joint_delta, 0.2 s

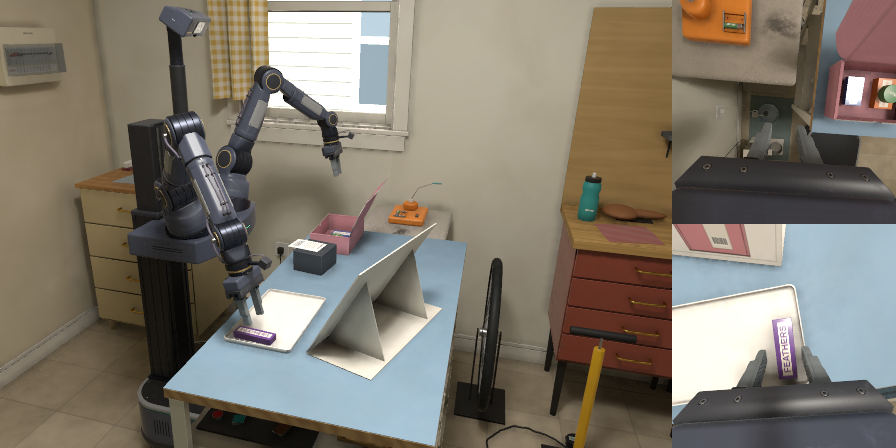R joints 32 35 -12 91 1 29 -37, 461 -511 73, 26 -3 -97, -11 -99 0, 49. L joints -14 21 -64 99 18 50 -56, 400 478 212, 21 0 -98, 0 -100 0, 34. Torso joints 563. Base. Camera 1003 -1628 776, -26 90 -34, 96 28 1

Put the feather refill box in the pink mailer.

R521533513500504467484500 B500500500
